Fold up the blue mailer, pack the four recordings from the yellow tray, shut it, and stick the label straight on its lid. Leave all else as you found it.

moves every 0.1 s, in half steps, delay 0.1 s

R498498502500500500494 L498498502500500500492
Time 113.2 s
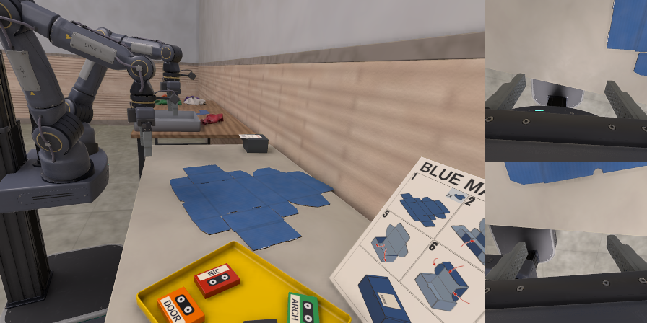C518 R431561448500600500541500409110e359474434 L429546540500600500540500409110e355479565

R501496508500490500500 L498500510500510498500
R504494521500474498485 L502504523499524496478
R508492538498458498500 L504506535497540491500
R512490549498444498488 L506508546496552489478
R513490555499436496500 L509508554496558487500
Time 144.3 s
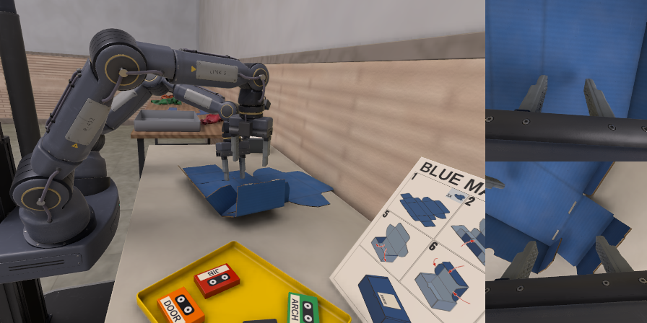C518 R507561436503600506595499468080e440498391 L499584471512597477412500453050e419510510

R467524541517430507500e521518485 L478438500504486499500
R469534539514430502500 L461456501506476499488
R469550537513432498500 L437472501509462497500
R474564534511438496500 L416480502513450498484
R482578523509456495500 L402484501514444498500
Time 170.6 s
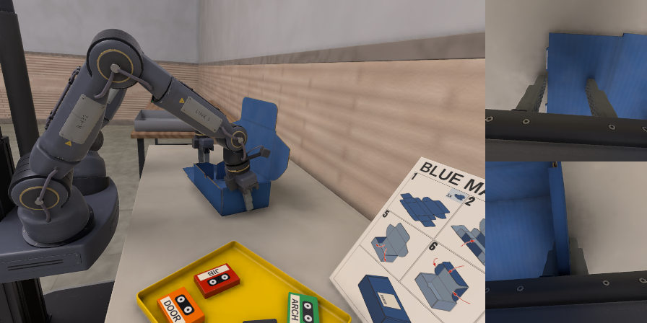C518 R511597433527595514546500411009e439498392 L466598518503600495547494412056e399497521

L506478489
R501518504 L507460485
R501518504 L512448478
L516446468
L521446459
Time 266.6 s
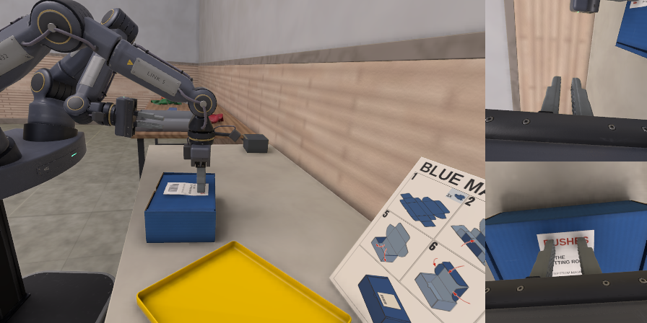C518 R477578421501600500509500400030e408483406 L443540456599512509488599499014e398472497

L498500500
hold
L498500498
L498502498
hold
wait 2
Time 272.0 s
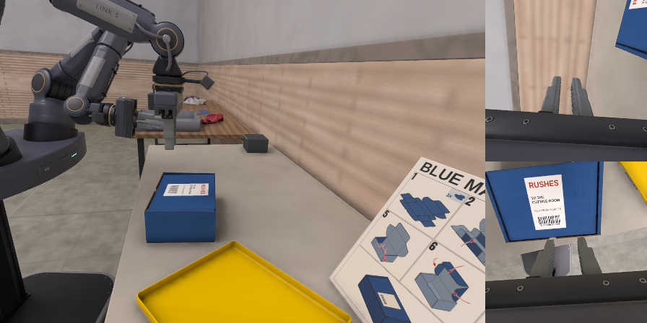C518 R459546409500600500510500400030e387459396 L443541455599512509488599499014e398472497

done
